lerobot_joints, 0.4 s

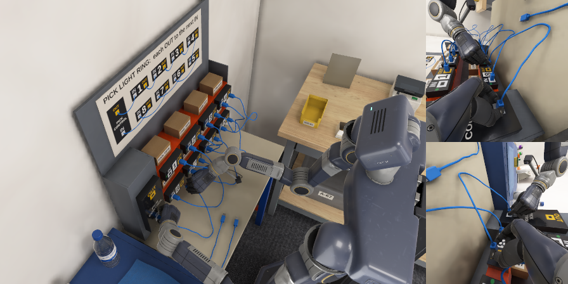R joints -8 29 -7 74 36 -56 -98, 621 -2 107, 70 1 -71, -1 100 1, 3, tips 15 35 124, 15 60 125, 7 45 63, -10 44 56, -22 42 51. L joints 42 43 -55 69 75 -55 -110, 642 181 116, 70 -3 -72, 3 100 -1, 2, tips 16 -35 123, 16 -60 125, 7 -45 62, -11 -43 56, -22 -42 51. Torso joints 654. Base. Camera 194 637 1280, 30 -58 -76, -89 -46 1
{"right_j1.pos": -8.0, "right_j2.pos": 28.6, "right_j3.pos": -7.2, "right_j4.pos": 74.2, "right_j5.pos": 36.0, "right_j6.pos": -55.9, "right_j7.pos": -97.8, "right_grip.pos": 3, "right_thumb_x.pos": 14.7, "right_thumb_y.pos": 34.9, "right_thumb_z.pos": 123.8, "right_index_x.pos": 15.5, "right_index_y.pos": 60.4, "right_index_z.pos": 125.4, "right_middle_x.pos": 6.6, "right_middle_y.pos": 45.3, "right_middle_z.pos": 62.6, "right_ring_x.pos": -10.3, "right_ring_y.pos": 43.5, "right_ring_z.pos": 56.1, "right_little_x.pos": -22.0, "right_little_y.pos": 42.3, "right_little_z.pos": 50.8, "left_j1.pos": 41.7, "left_j2.pos": 43.3, "left_j3.pos": -55.0, "left_j4.pos": 68.8, "left_j5.pos": 75.2, "left_j6.pos": -55.4, "left_j7.pos": -109.8, "left_grip.pos": 2, "left_thumb_x.pos": 15.8, "left_thumb_y.pos": -35.4, "left_thumb_z.pos": 123.1, "left_index_x.pos": 15.7, "left_index_y.pos": -60.1, "left_index_z.pos": 124.5, "left_middle_x.pos": 6.6, "left_middle_y.pos": -44.8, "left_middle_z.pos": 62.4, "left_ring_x.pos": -10.5, "left_ring_y.pos": -43.0, "left_ring_z.pos": 56.0, "left_little_x.pos": -22.0, "left_little_y.pos": -42.2, "left_little_z.pos": 50.7, "t1.pos": 653.6, "forward.pos": 0.0, "left.pos": 0.0, "turn_left.pos": 0.0}

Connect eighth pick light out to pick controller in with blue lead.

{"right_j1.pos": -6.8, "right_j2.pos": 30.6, "right_j3.pos": -6.7, "right_j4.pos": 71.4, "right_j5.pos": 40.2, "right_j6.pos": -58.1, "right_j7.pos": -100.6, "right_grip.pos": 0, "right_thumb_x.pos": 16.7, "right_thumb_y.pos": 50.0, "right_thumb_z.pos": 119.1, "right_index_x.pos": 18.4, "right_index_y.pos": 44.1, "right_index_z.pos": 119.4, "right_middle_x.pos": 6.5, "right_middle_y.pos": 45.1, "right_middle_z.pos": 62.1, "right_ring_x.pos": -10.7, "right_ring_y.pos": 43.5, "right_ring_z.pos": 55.1, "right_little_x.pos": -22.2, "right_little_y.pos": 42.2, "right_little_z.pos": 51.0, "left_j1.pos": 41.9, "left_j2.pos": 43.1, "left_j3.pos": -55.1, "left_j4.pos": 69.0, "left_j5.pos": 75.2, "left_j6.pos": -55.6, "left_j7.pos": -109.6, "left_grip.pos": 9, "left_thumb_x.pos": 16.0, "left_thumb_y.pos": -30.1, "left_thumb_z.pos": 123.7, "left_index_x.pos": 14.8, "left_index_y.pos": -63.5, "left_index_z.pos": 124.8, "left_middle_x.pos": 6.5, "left_middle_y.pos": -44.9, "left_middle_z.pos": 62.4, "left_ring_x.pos": -10.3, "left_ring_y.pos": -42.9, "left_ring_z.pos": 56.0, "left_little_x.pos": -21.3, "left_little_y.pos": -41.4, "left_little_z.pos": 51.2, "t1.pos": 653.6, "forward.pos": 0.1, "left.pos": 0.0, "turn_left.pos": 0.0}
